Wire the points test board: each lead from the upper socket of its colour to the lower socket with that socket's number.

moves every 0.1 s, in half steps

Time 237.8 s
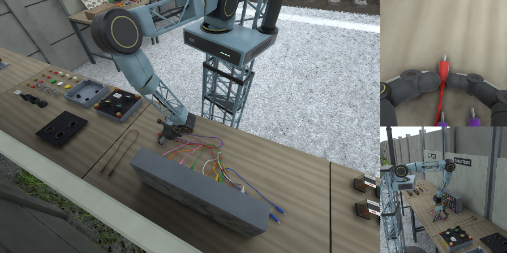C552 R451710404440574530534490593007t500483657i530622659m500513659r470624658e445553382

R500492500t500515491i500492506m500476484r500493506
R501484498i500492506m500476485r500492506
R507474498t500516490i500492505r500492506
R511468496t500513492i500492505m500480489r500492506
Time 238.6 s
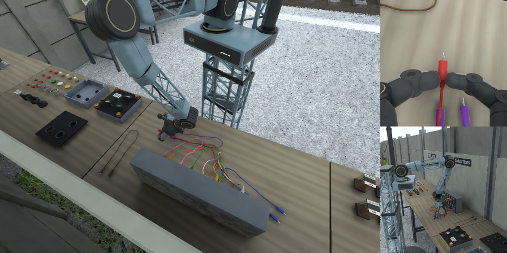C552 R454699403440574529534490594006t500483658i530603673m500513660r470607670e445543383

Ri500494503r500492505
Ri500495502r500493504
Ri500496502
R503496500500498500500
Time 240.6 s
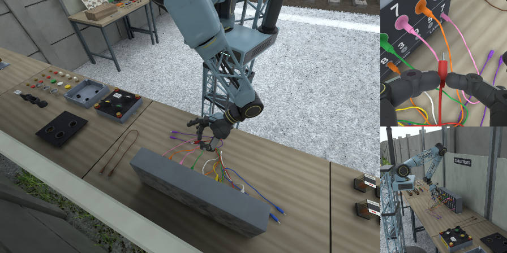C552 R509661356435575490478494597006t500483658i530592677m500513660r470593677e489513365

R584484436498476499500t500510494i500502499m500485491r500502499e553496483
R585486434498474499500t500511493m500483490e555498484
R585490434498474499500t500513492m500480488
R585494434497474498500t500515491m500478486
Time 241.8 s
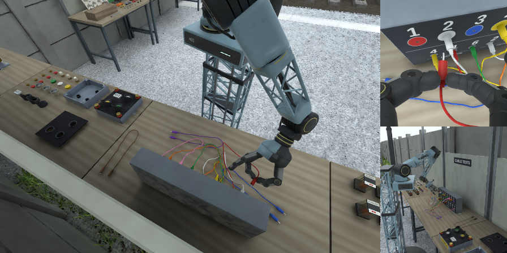C552 R561667312457577453425498566006t500484658i530594677m500513661r470594676e519523354

R520536455498472496500
R501530466498478496500
R493516480
R495506494498496499500
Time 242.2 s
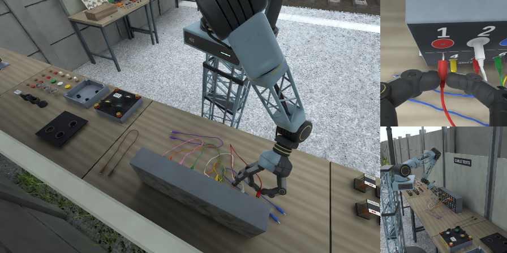C552 R564673304465577446416500554006t500484658i530594677m500513661r470594676e519527353

Rm500476484
Rt500513492i500498501m500481488r500497501
Rt500509494i500496501m500486492r500496502
Rt500509495i500498501m500487493r500498501
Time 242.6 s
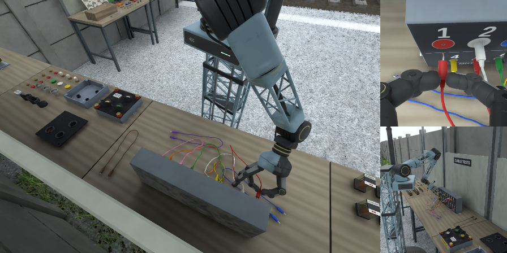C552 R564673304466577446415500553006t500484658i530593677m500513661r470593677e518527353

R499498502i500501500
Rr500502499
hold
R499500502
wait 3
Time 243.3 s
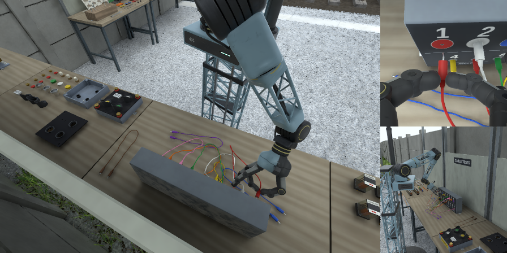C552 R563673304466577446415500553006t500484659i530594677m500513661r470593677e518527353

R497498498
R496498492501500498500
R494498491
R494498491501498498500
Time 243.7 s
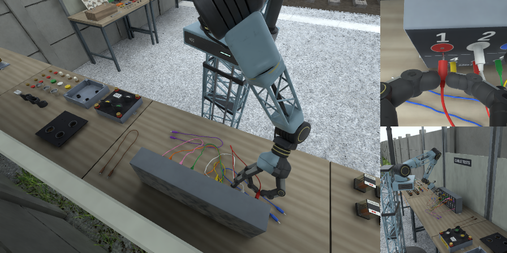C552 R562673303466577446415500553006t500484659i530594677m500513661r470594677e517527353

R496498492
R496498492501500498500
R496498492
R496498492
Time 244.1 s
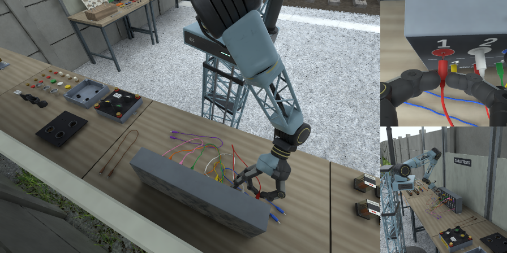C552 R562673301467578447415500553006t500484659i530594677m500513661r470594677e516526353

R495500494500504500500
R494500495500508500500
Rt500510494i500501499m500486491r500501499
Rt500511493m500483489
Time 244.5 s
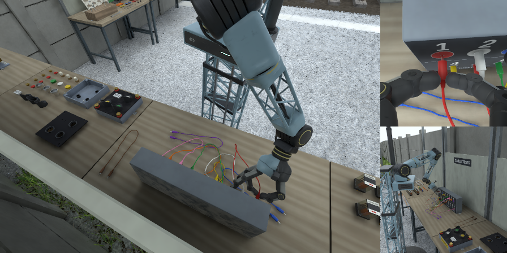C552 R561673300466578448417500555006t500484658i530594677m500513661r470594677e516527353

Rt500513492m500481488
Rt500514491m500478486
R497500498t500517489m500474482
R494500495500502500500t500519488m500472480
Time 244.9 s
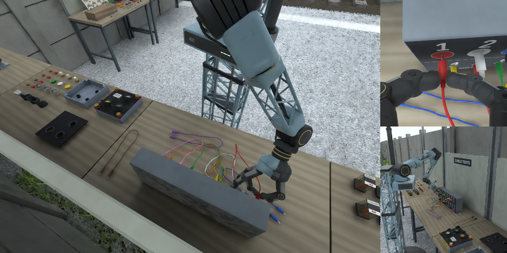C552 R561673300466578448417500555006t500484658i530595676m500513661r470594676e516527353

R492498494500504500500
R490498493m500472479
R490498490t500514491m500477485
Rt500505497m500492495
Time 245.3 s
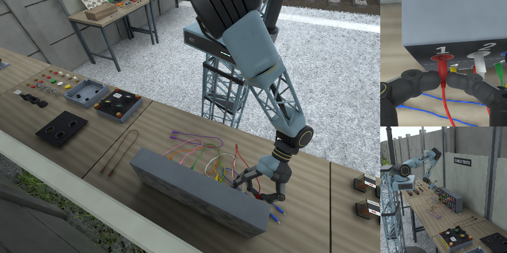C552 R561673299465578448417500556006t500484658i530595676m500513661r470594676e516527353

R492500494t500499500m500499500
Rm500501500
Rt500498500
Rt500498500m500502500
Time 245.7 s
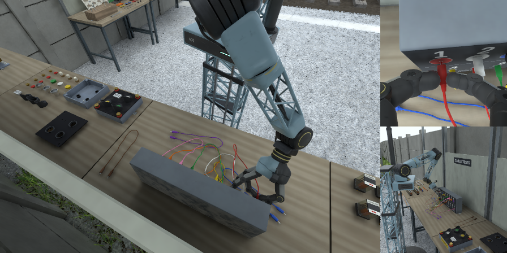C552 R560673299465578449418500557007t500483658i530595676m500514661r470594676e516527353

Rt500496500i500502499m500504500r500502499
Rt500497500m500504500
Ri500503499
hold
hold
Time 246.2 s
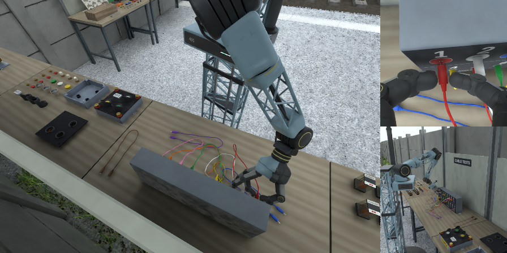C552 R560673299465578448418500557014t500480658i530598675m500518661r470596675e516527353

R502500504i500505498r500506498
R502502507t500501500i500515491m500500499r500517491
R504506511i500516490r500520488
R506510512t500503500i500522484m500496499r500523484
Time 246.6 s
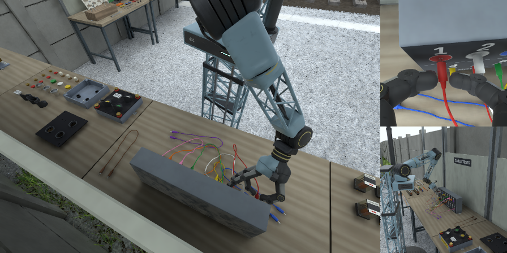C552 R560673300465578448418500557014t500480658i530609669m500517661r470609669e516527353

R504514511t500505499m500494499
R504514508t500505500
R502508504t500504500m500495500
Rt500502498i500501500m500496497
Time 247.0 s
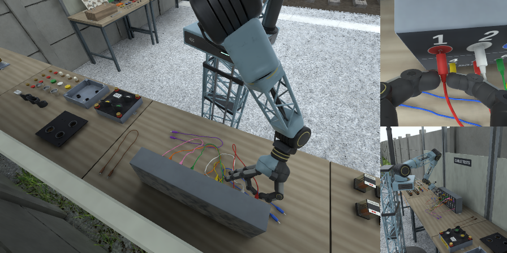C552 R561676301465578448418500557006t500484659i530624657m500513660r470625657e517529352

Rt500509494i500495504m500484491r500497503
Rt500516489i500493506m500475483r500493506
Rt500518488i500490509m500473481r500491508
Ri500493505r500492507
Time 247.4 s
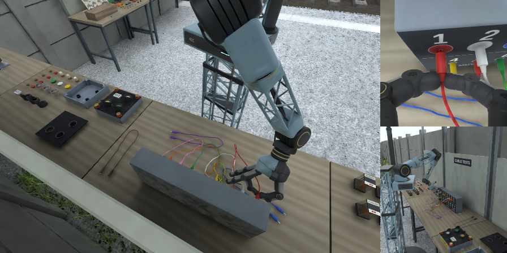C552 R561676302465578448418500557000t500485657i530615665m500509658r470619662e517530352

Rt500517489i500495504m500476483r500492506
R498498499499500502500t500517490i500494504r500492506
R495498496i500493504r500494504
R493500492i500495503m500475483r500494504
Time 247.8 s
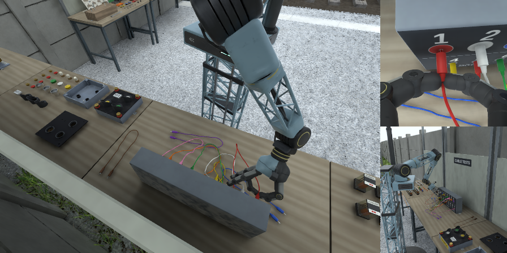C552 R561676301465578448417500556000t500486657i530608670m500509658r470611669e517530352

R491500488i500495503r500497502
R488502486i500495503r500496502
R486502482
R485502481
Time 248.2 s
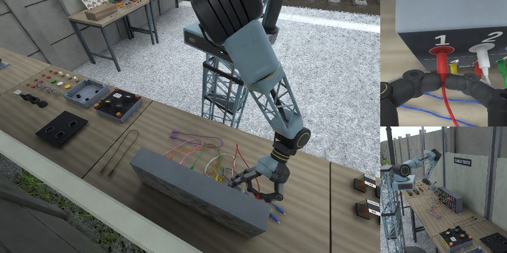C552 R561677301465578448417500556000t500487656i530602673m500509658r470605672e517530352

R483502479m500475484r500496502
R481500475i500499500r500495503
hold
Ri500499500r500496502
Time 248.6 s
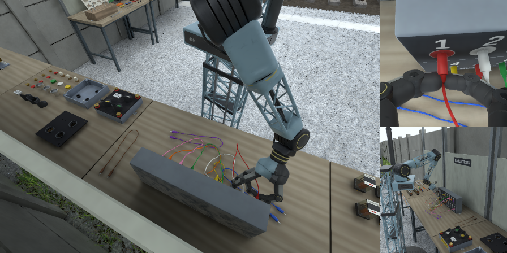C552 R561677300465578448417500556000t500487656i530600674m500509657r470601674e517530352

Ri500497501r500498500
hold
Rt500515492i500497501m500476485
R487498487t500511494i500506497m500482490r500507496
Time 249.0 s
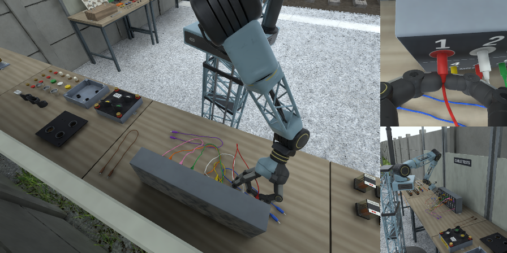C552 R561677300465578447417500555000t500487656i530597675m500509657r470598675e517530352

R490496493t500501499i500518489m500496498r500518489
R494494495t500495502i500519488m500507502r500519488
R494494498t500494502i500516489m500509503r500516489
R497496500501502498500t500494502i500512491m500509503r500511492
